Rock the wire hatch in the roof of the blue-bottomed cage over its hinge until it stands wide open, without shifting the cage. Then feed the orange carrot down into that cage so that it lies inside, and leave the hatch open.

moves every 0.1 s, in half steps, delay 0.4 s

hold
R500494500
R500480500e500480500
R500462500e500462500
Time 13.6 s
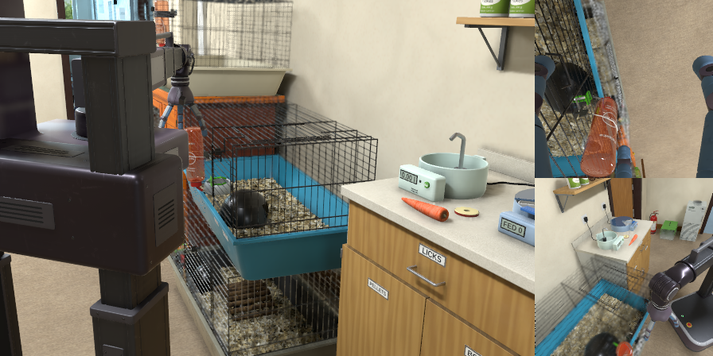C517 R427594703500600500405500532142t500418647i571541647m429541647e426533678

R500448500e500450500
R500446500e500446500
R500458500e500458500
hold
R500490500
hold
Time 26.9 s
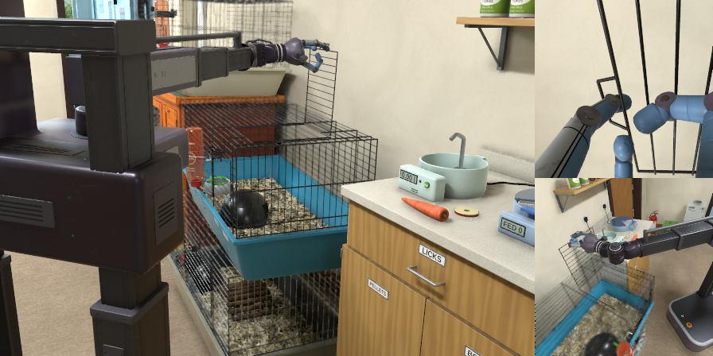C517 R548528726594494532485579559009t500501647i516510608m484509609e480532683

R488480496499500491500t500500499
R471470490503500486500
R453464484504500484500
R435462476506500483500
R423468472505500485500t500500501
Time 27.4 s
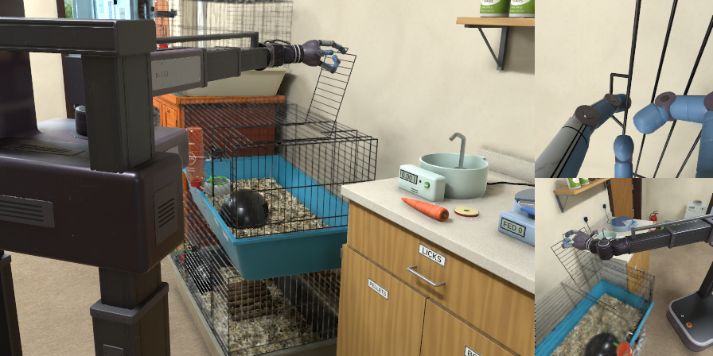C517 R560530729595496532489590541009t500500646i516510608m484509609e491532687

R418476472
R433486477503500493500
R459494485
hold
R495500499500500500500
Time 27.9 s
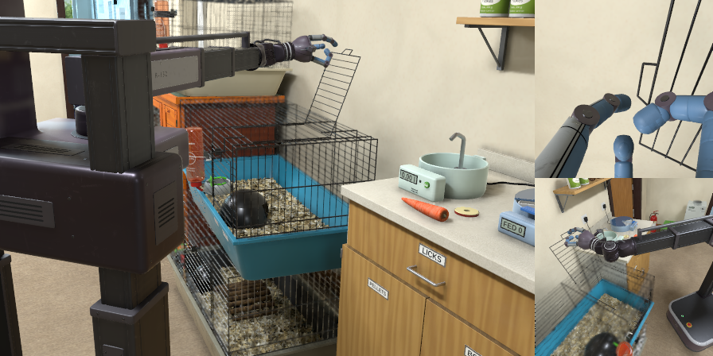C517 R549523726594486532499590544009t500500647i516510608m484509609e480532682

hold
hold
Rt500496501i501500504m499501504
Rt500477507i509505521m492505521
Rt500453508i529517537m471517537
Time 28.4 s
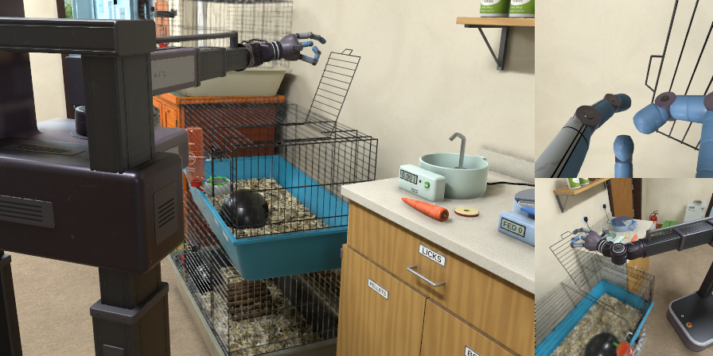C517 R542522723593484532500589545009t500500647i516509608m484509609e475532680

Rt500435501i543525533m457525533
Rt500444494i545526516m455526516
Ri529517503
Rt500483494
Rt500492497i505503499m495503499
hold
R504506488503502505500t500505500i495497500m505497500
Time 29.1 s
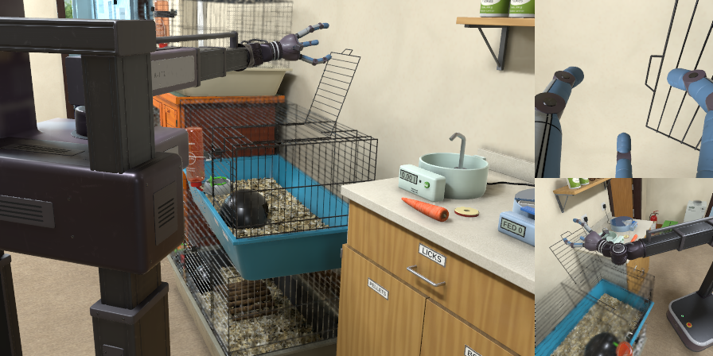C517 R542522723593484532500589545127t500429651i562536648m438536648e475532680

R513520467508504514500t500512500i490494500m511494500
R526538438515506526500t500512500i490494500m510494500
R539558409523510538500t500509500i491495500m510494500
R545572389529512545500t500506500i491495500m510494500
R550580377532516549500t500505500i491495500m510494500
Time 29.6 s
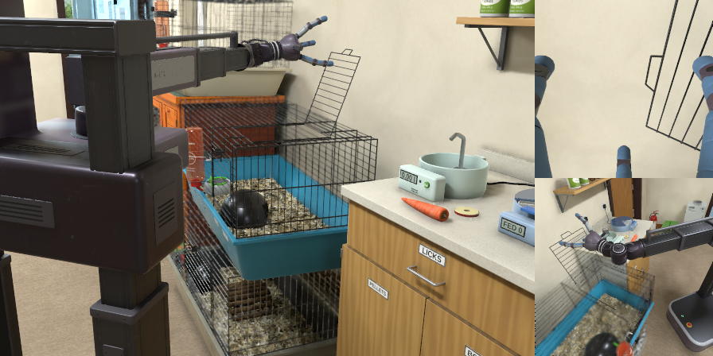C517 R542523722594485531500589545140t500422647i567539647m433539647e476532679

R551582374533518550500t500505500i491495500m510494500
R549584372533522550500t500507500i491494500m510494500
R548586373534524552500t500508500i491494500m510494500
R548586373534526552500t500508500i490494500m510494500
R548586373535528551500t500508500i490494500m510494500
